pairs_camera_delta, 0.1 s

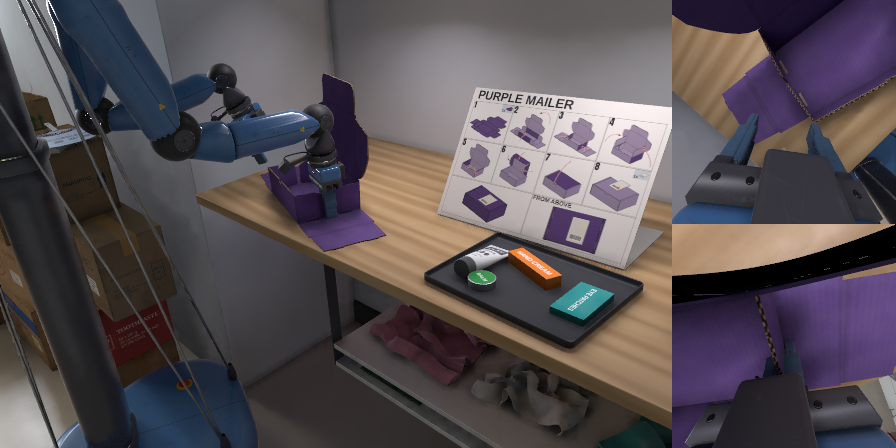R -15 -29 1342, 12 89 44, 36 37 -86, 6. L -185 -197 1519, 46 75 47, -32 63 -70, 70. Base. Camera 559, -9 -90 -43

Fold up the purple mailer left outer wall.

R: position x=+2 y=+13 z=+6 rotation rx=+0.1 ry=+0.0 rz=-0.1 grip=-6 | L: position x=-19 y=+1 z=+6 rotation rx=-1.4 ry=-7.7 rz=-10.4 | base forward=+0 left=+0 turn_left=+0.0
